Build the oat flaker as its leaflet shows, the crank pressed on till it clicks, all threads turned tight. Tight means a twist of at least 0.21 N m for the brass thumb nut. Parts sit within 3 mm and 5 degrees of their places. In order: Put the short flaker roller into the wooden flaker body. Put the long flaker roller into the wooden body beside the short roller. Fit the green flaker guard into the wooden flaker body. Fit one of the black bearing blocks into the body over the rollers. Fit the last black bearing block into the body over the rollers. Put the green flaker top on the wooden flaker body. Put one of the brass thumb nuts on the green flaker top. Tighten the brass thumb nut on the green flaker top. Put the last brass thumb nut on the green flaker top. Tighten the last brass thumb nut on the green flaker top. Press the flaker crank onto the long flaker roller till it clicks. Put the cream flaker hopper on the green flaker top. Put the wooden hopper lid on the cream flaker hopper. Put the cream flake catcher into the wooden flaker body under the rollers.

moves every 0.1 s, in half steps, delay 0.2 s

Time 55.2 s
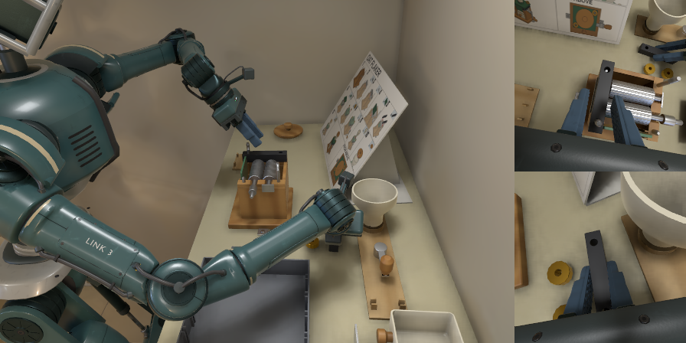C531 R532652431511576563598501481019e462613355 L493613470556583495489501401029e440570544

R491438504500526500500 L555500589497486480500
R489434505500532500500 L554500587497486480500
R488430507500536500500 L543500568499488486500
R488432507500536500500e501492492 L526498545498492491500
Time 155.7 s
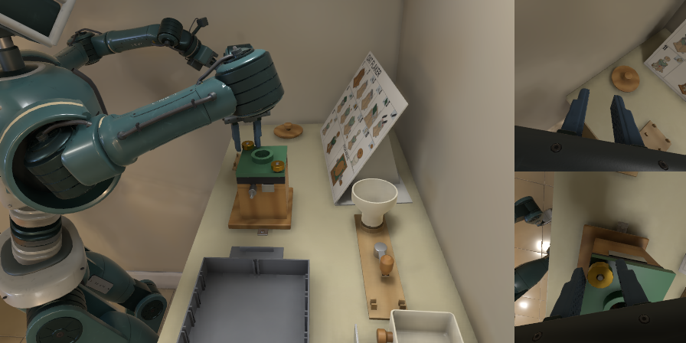C531 R485618469499600500585501552040e495550395 L468598559560570538554500416029e364569560

R500500500502392499500
R502500499500390497500
R500500500502390499500e502508499
R500500500502392499500
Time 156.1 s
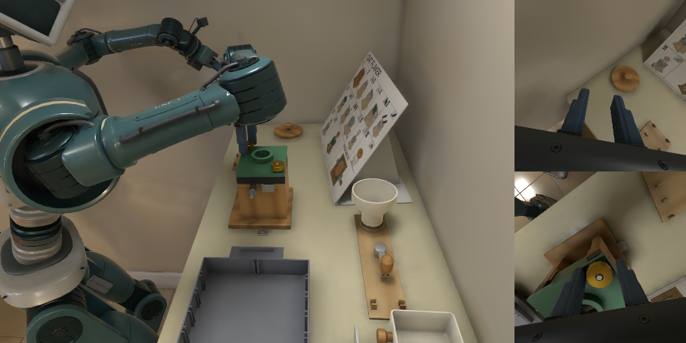C531 R485618469499600500532501595040e496553395 L468598559560570538554500416029e364569560

R500498500502390499500
R500500500500390497500
R500502500500392497500
R500500500502390499500e502506499
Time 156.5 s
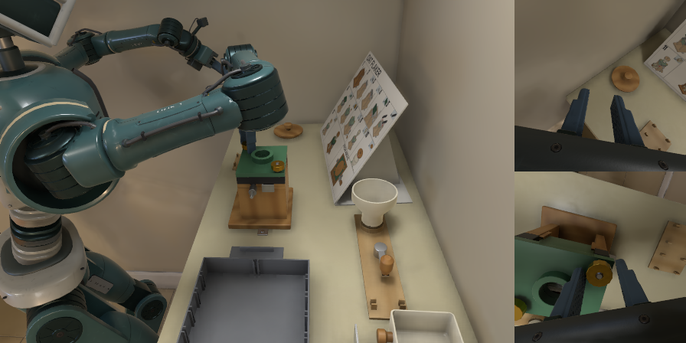C531 R485617469499600500445500583040e496556394 L468598560560570538554500416029e364569560

R500500500502398499500
R500500500502434499500
hold
hold
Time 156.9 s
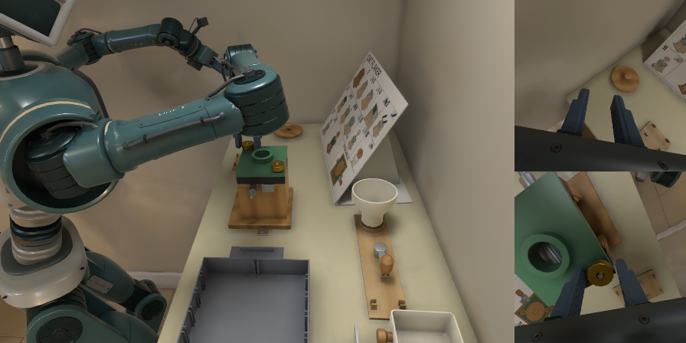C531 R485618469499600500403499524040e497558394 L468598559560570539554500416029e364569560

hold
R500500500500500500461
hold
hold
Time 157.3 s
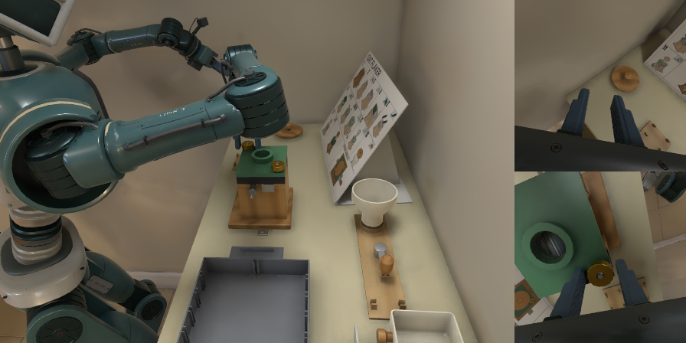C531 R485618469499600500402499519040e497558394 L468598559560570538554500416029e364569560

hold
hold
hold
R502500499498524501500
R502500499498566501500
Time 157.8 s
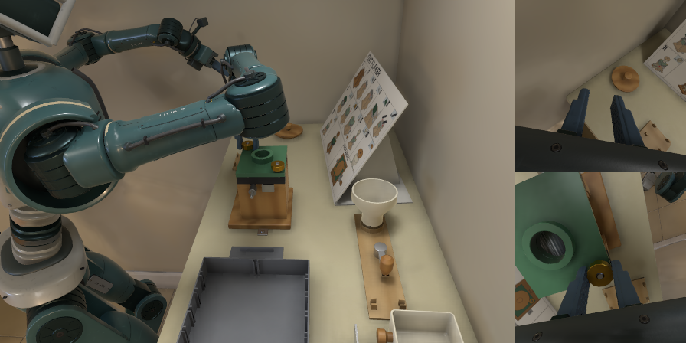C531 R485618469499600500402499519029e497558394 L468598559560570538554500416029e364569560

R500500500498598501500
R500500500498608501500e497484502
R500500500500608503500
R500500500500608503500
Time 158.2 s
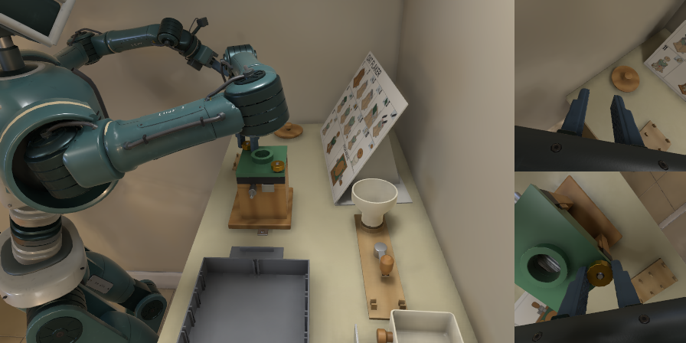C531 R485618469499600500424500565029e497557394 L468598559560570539554500416029e364569560

R498500501498608504500
R498500501500610503500e495482504
R498500501500610503500
R498498501498608501500
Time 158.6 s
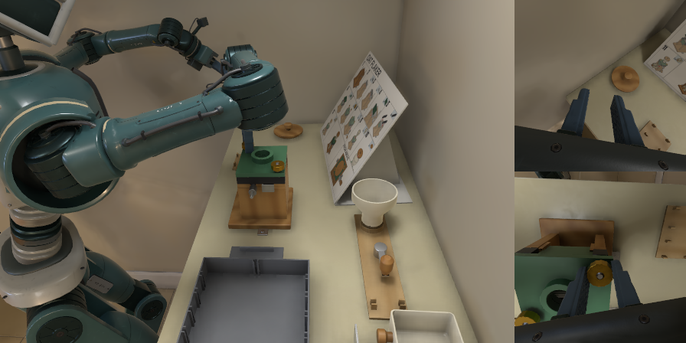C531 R485618469499600499493500600029e496555394 L468598559560570539554500416029e364569560

R500498503498608501500
R500498503500608503500
R498498504500610503500
R498498504500610503500e494480505
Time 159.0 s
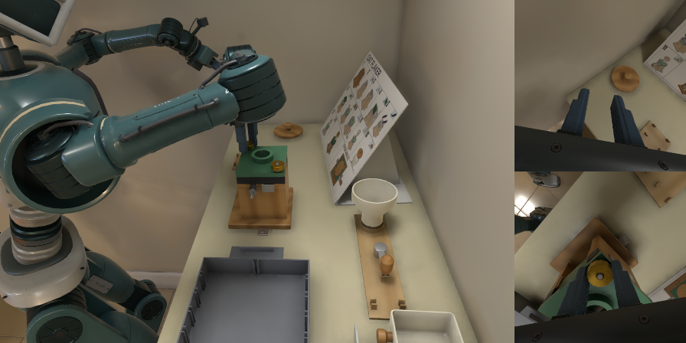C531 R485618469500600500573500568029e495551395 L468598559560570539554500416029e364569560

R498498504500608503500
R499498506500608503500
R499498506500608503500
R499498506501608504500e494484505
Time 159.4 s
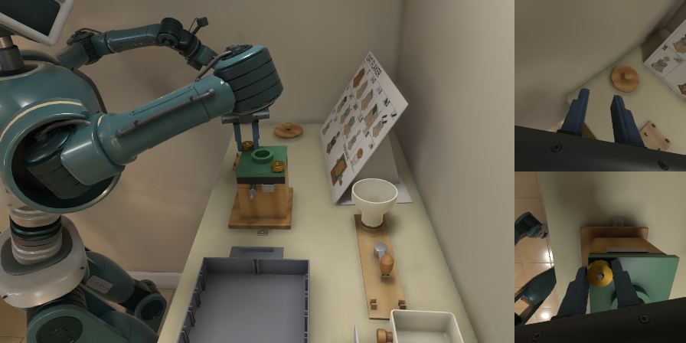C531 R485618469500600499600500504029e494548395 L468598559560570539554500416029e364569560

R499498506501608504500
R499498506501610504500
R499498506502608503500e491478504
R499498506501610502500
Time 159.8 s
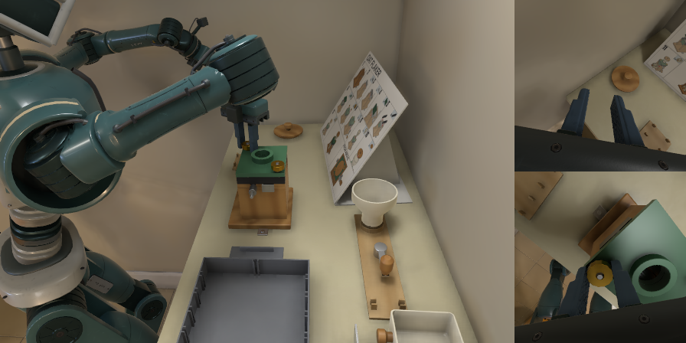C531 R485618469499600499566499425029e492544396 L468598559560570539554500416029e364569560

R499498506501608502500
R499498506501608502500
R499498506500610503500
R499498506500608503500
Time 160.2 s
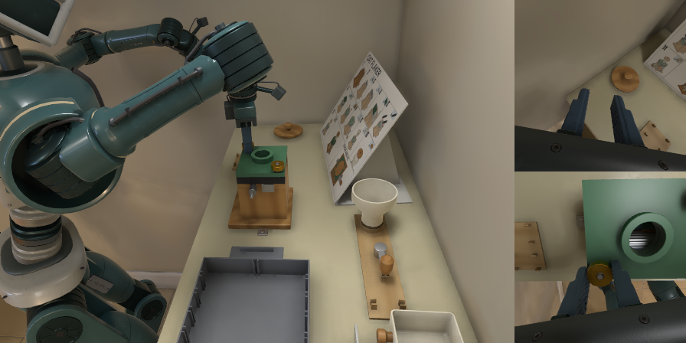C531 R485618469500600499502499400029e491540397 L468598559560570539554500416029e364569560

R499498506500610503500e483472510
R501498504501612502500
R501498502500588500500
R501498502500546500500
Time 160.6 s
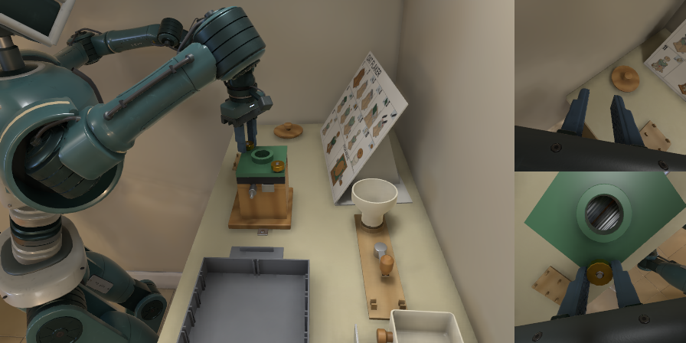C531 R485618469499600499424499435030e487534399 L468598560560570539554500416029e364569560

hold
hold
hold
hold
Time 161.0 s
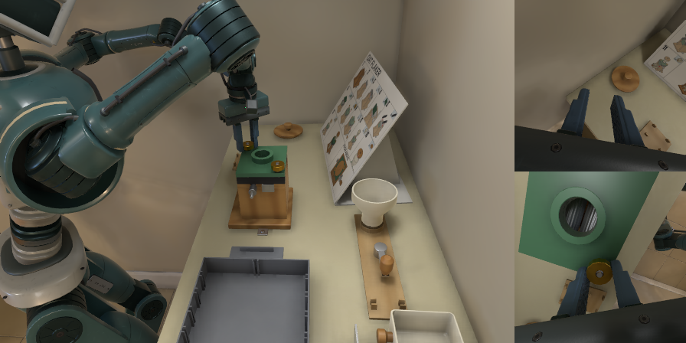C531 R485618469499600500413499451029e486532400 L468598560560570538554500416029e364569560

hold
R500496500
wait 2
R500496500498526501500
R500496500498544501500
R500496500500534500500
R500498500500514500500
hold
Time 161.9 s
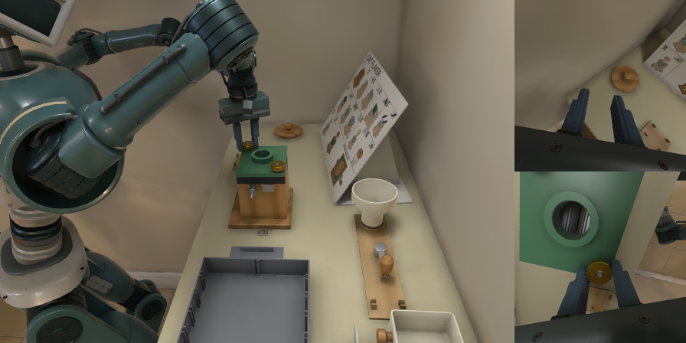C531 R485618469499600499406499465029e485531400 L468598560560570538554500416029e364569560

hold
R500498500500502500511
hold
hold
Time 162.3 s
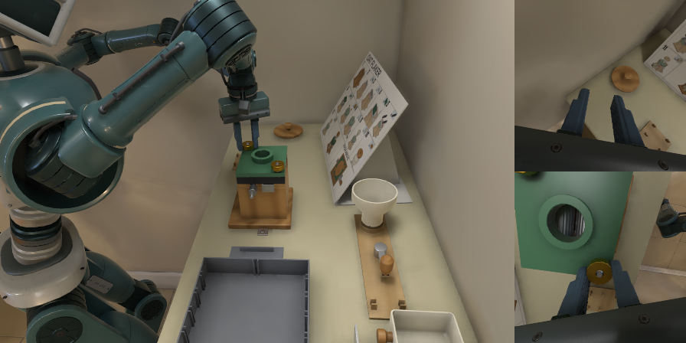C531 R485618469499600500404499470028e485531400 L468598560560570538554500416029e364569560

hold
R500498500
R499482498
R499460498
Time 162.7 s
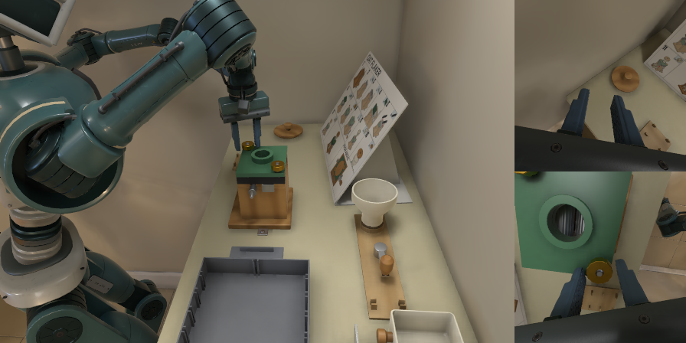C531 R485617469499600500404499471039e485531400 L468598559560570538554500416029e364569560

R499444498
R500438500500492500500
R500458500500452500500
R500486500502412499500
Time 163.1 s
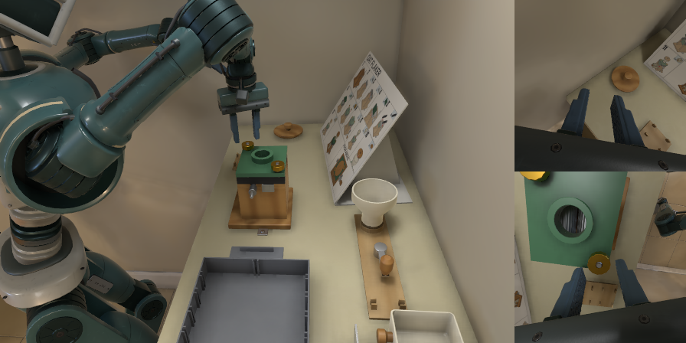C531 R485610469499600500404499471039e484528398 L468598559560570538554500416029e364569560

R502502499502392499500
R502502499500388497500
R500500500500386497500
R500500500502384499500e513522498
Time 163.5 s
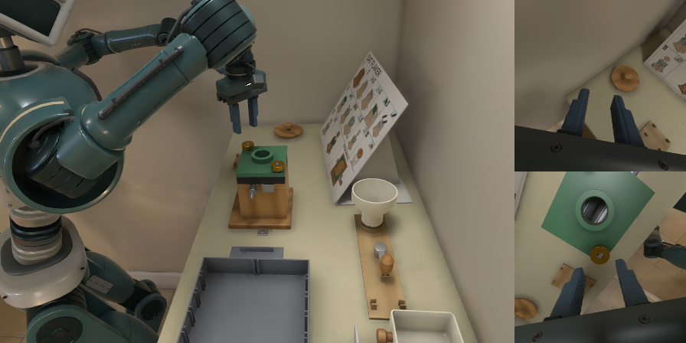C531 R485605469499600500432499426039e486531396 L468598559560570538554500416029e364569560

R502500499502386499500
R502500499502388499500
R500500500502386499500
R502500499502394499503 L503502500500500500517
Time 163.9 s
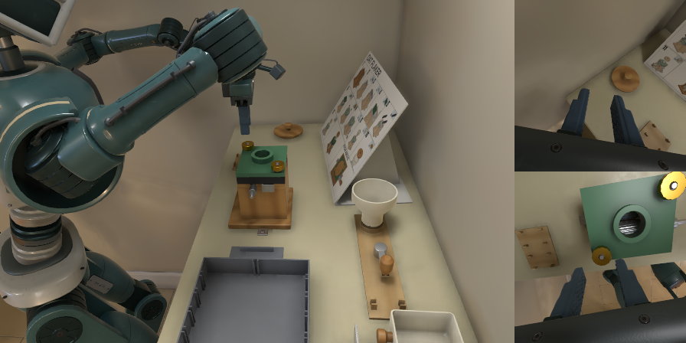C531 R485605469499600499509500400039e489536395 L468598560560570539554500416029e364569560

R512500489502428499500 L510512500500504500500
R527500475500468500500 L523524501500508497500
R550502456497484500500e505504459 L544542502502514496500
R569502439497484500500 L563560501504520495500
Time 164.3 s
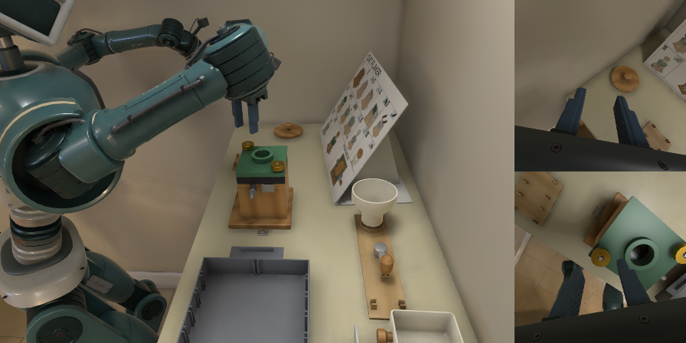C531 R486605468499600499572501431042e492541393 L469599560560570538553500415041e364570560

R579500429498482501500 L571572502504522495500
R583500424497480502500 L574576500502524493500
R585500423496478501500 L576576502502526493500
R583500424496480501500 L574574503502524493500
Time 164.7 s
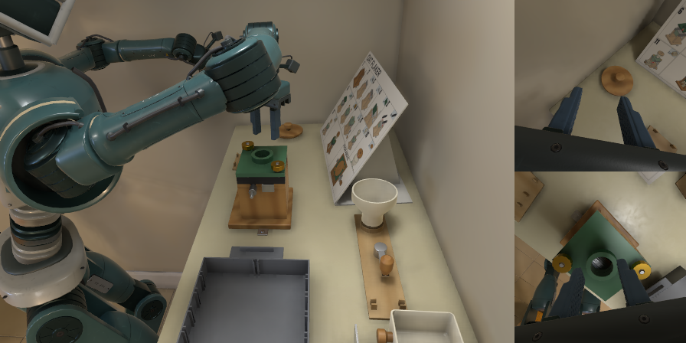C531 R502605455498600497581500442042e493545380 L483612560568567529540500408046e373577559

R585500423496480501500e498514460 L573572501502524493500
R583502424496478501500e496510468 L567568500502522493500
R582506425496478501500e498512474 L551552502502518493500
R578516428496478501500e500516480 L533532501502512496500
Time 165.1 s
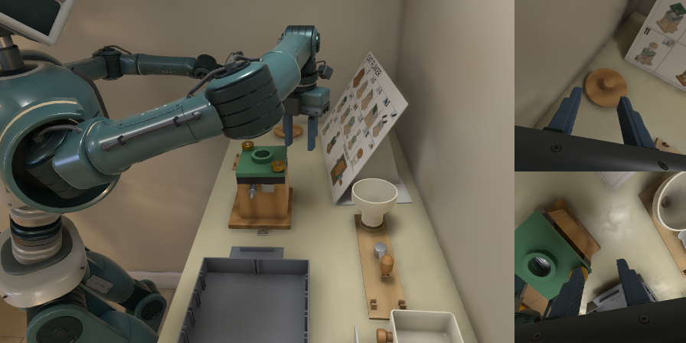C531 R518605441497600495588500453042e493548372 L497626560574564519525500403046e381582556

R572538432496478501500 L516514501
R565558440497480500500
R561574445497480500500
R560580446496478501500
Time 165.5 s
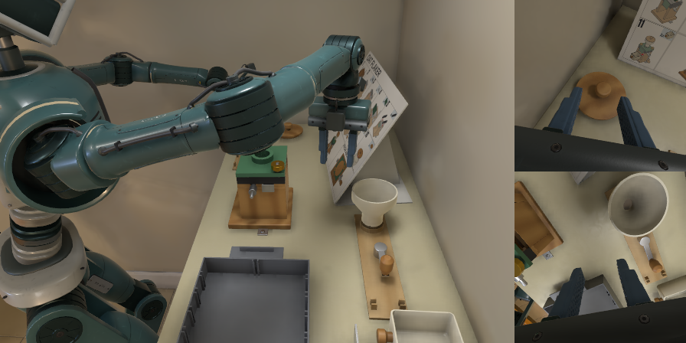C531 R536610424496600491595501470042e494553367 L505634560578562513516500401046e387586554

R558580450496478501500 L500500500
R553576454496480501500
R540558463497486500500
R527538475499490498500
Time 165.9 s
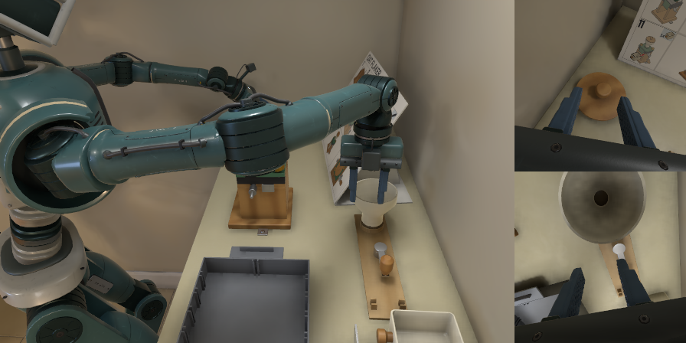C531 R547625414496599488599502483042e495560368 L505634560578562513516500401046e387586554

R515516489
hold
hold
R498500501
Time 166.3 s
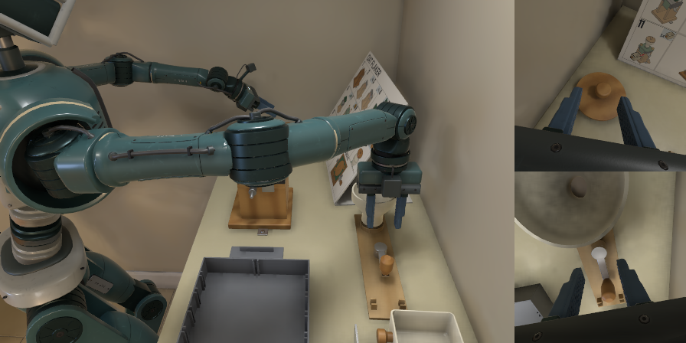C531 R554634409497599487600502491042e496565370 L505634560578562513516500401046e387586554

R500502500
R499508498
R498518497497500500500
R495534494
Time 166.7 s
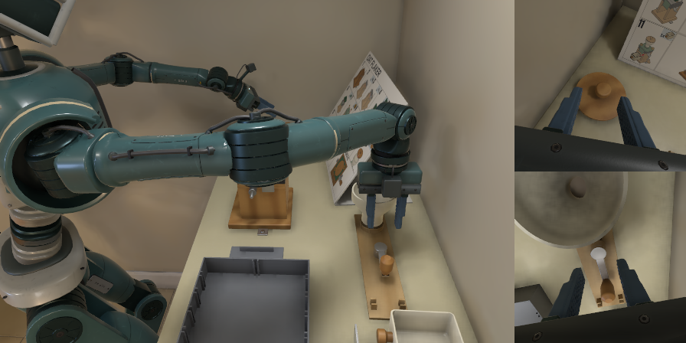C531 R554634409498599487600501491042e496565370 L505634560578562513516500401046e387586554

R495548494494500499500
R497554492
R498552494
R499542496
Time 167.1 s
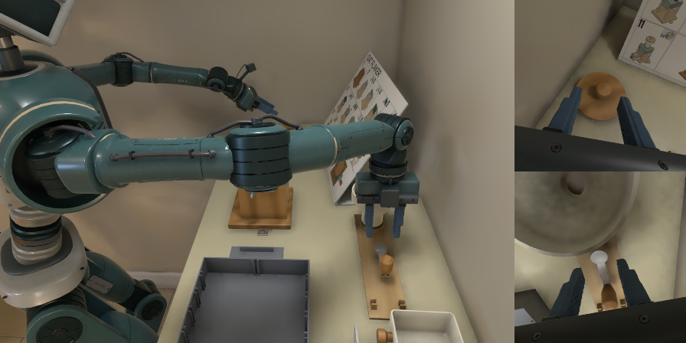C531 R553642408498599484600501491042e497568371 L505634560578562513516500401046e387586554

R499534498
R500522500
R500512500
hold
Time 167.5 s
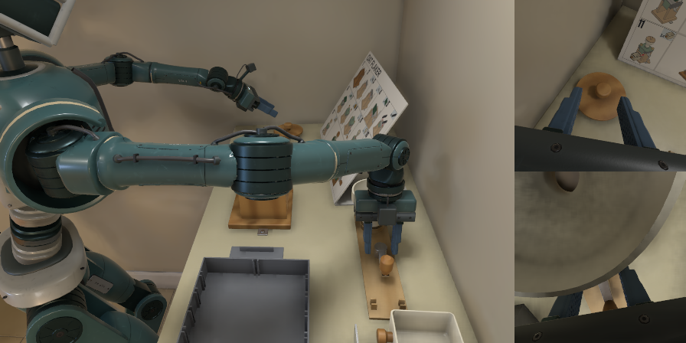C531 R552650407498599484600501491042e497571371 L505634560578562513516500401046e387586554

R499502498500502500500
R499500498500502500460
R500500500500500500460
R500500500500500500461
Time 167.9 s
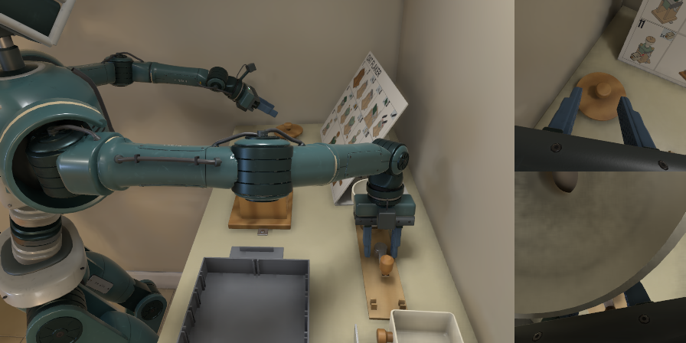C531 R552652407498599484600500490042e497572371 L505634560578562513516500401046e387586554

hold
R500500500
hold
hold
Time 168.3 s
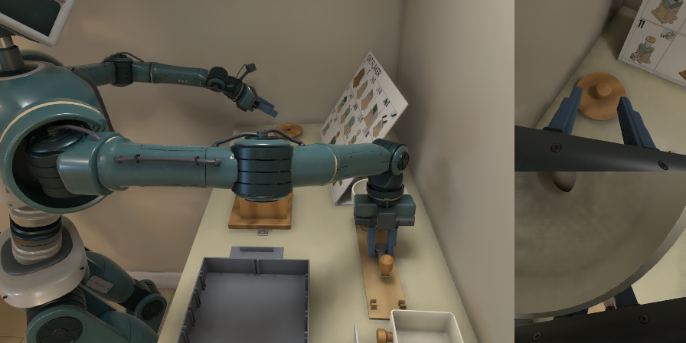C531 R552652407498599484600500490026e497572372 L505634560578562513516500401046e387586554

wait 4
R500502500
hold
hold
hold
Re497510492
R499502498e496526488 Le500500500
Re498538487
R499500498500500500500e496534488 Le503494500
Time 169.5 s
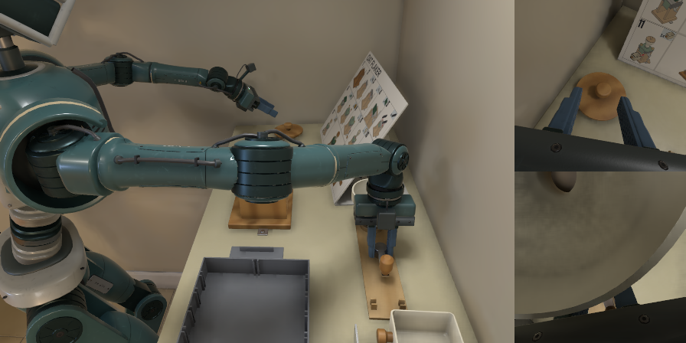C531 R552652407498599484600500490025e497574371 L505634560578562513516500401046e387586554

R500500497e497532492
Re496530495
Re494534495
Re496532498
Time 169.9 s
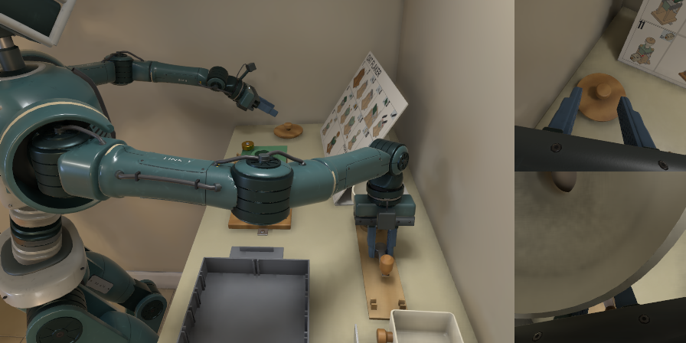C531 R552652407498599484600500491025e496580369 L505634560578561513516500401046e388585554

R499500496e494534499
Re492536499
Re491536502
Re494532505
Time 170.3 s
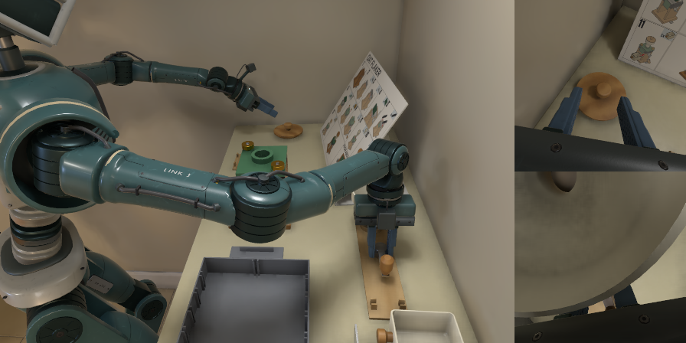C531 R552652407498599485600500491025e495588368 L505634560578562513516500401046e388585554

Re493532508
R501502494e493528508
Re496516505
hold
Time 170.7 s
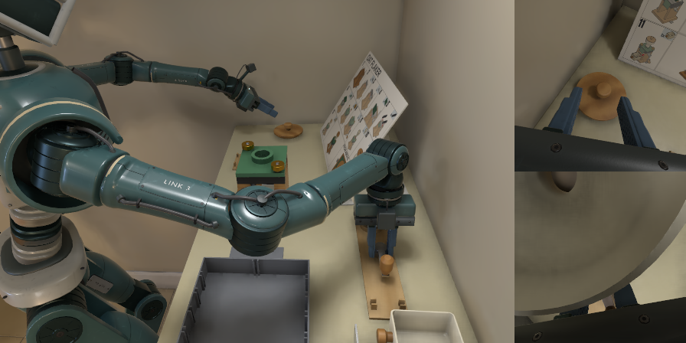C531 R552652407498599485600500491025e493595370 L505634560578562513516500401046e388585554

hold
R500494493497500500500
R500482490
R502460486500500500500
R506438481504502499500
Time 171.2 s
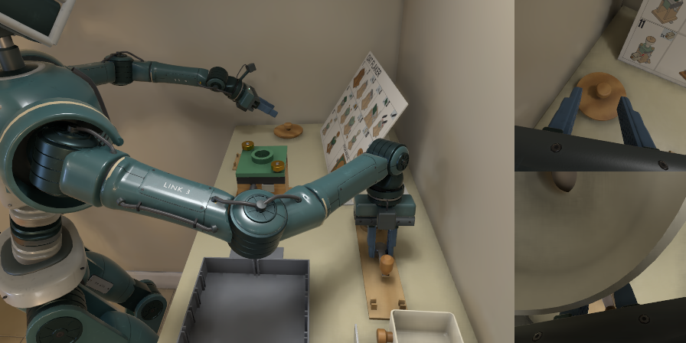C531 R552652407498599485600500491025e493596370 L505634560578562513516500401046e388585554

R513418473513500498500
R517404475523498498500
R517398470530500497500
R519396469532500496500
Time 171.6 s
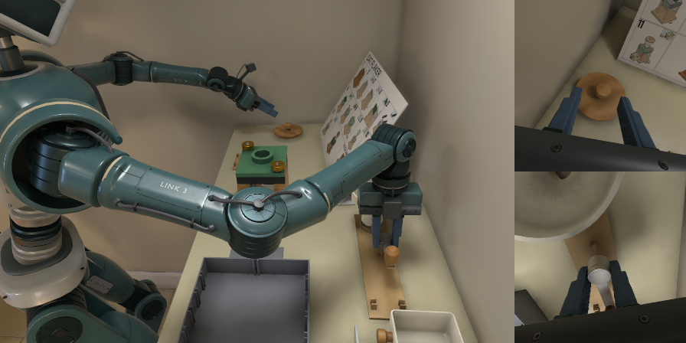C531 R554637403499600491600500490025e493589363 L505634560578562513516500401046e388585554

R518394467532500496500
R519394469532500496500
R518396467532500496500
R512402469532500496500
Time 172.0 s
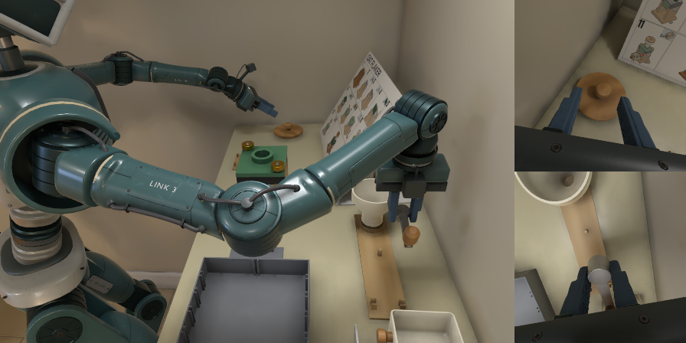C531 R558618397500599512600501490025e492583358 L505634560578562513516500401046e388585554

R489418481531500495500
R460440492531500495500
R429466505531500495500
R405484515532498496500
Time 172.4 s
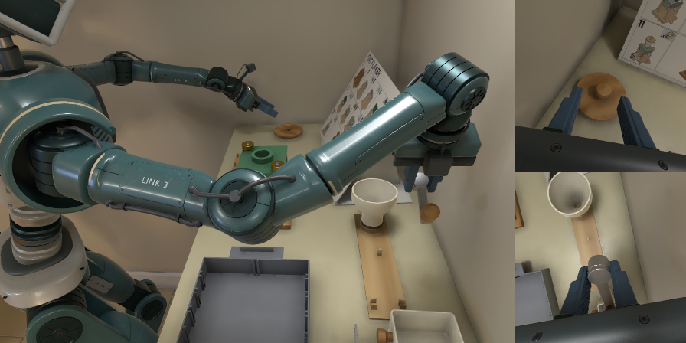C531 R560598392503594535600500490025e491577354 L505634560578562513516500401046e388585554

R394492521530498497500
R392494525530498497500
R395496530528496497500
R402502532526496498500
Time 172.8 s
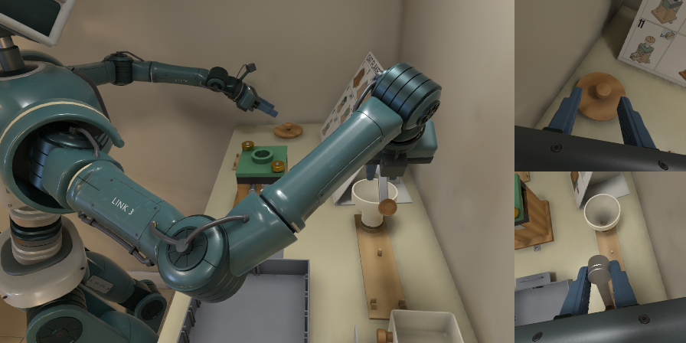C531 R539593394506581558600499490025e471575326 L505634560578562513516500401046e388585554

R409518535529500499500
R417536539532502499500
R423552544533502498500
R426562552533500498500
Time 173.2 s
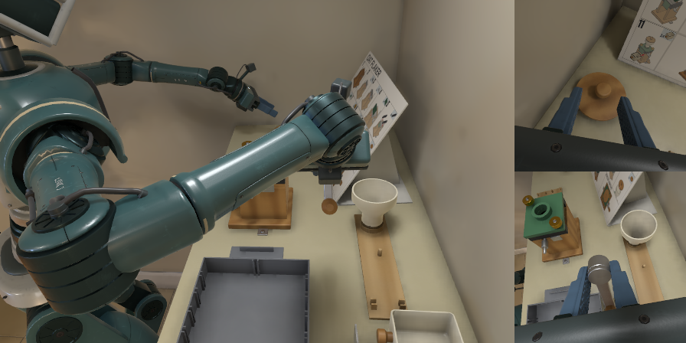C531 R519595400507568573600499491025e451555316 L504634560578562513516500401046e388585554

R429562555530500497500
R429564555530500497500
R430562554529500496500
R432560553529498496500
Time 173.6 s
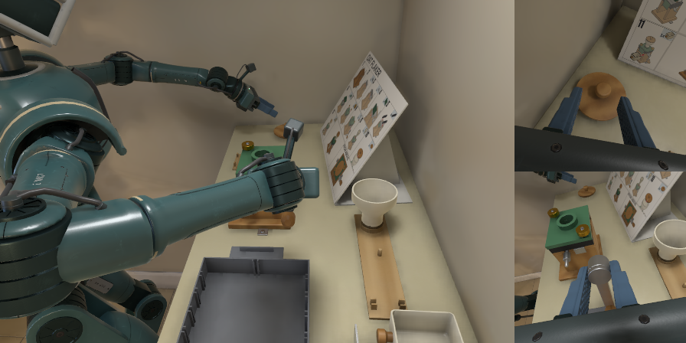C531 R504605410508551586600500491025e446556314 L505634560578562513516500401046e388585554

R443550544523498498500
R460536530516500498500
R476522515509500498500e510514503
Re508502504
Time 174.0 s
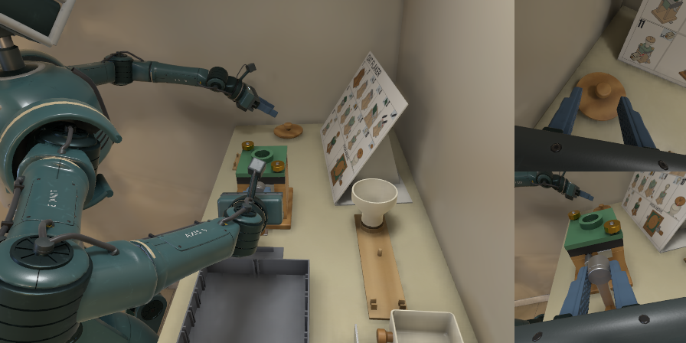C531 R490617421509531595600500491025e447566313 L505634560578562513516500401046e388585554

hold
hold
R500502500
R498506504
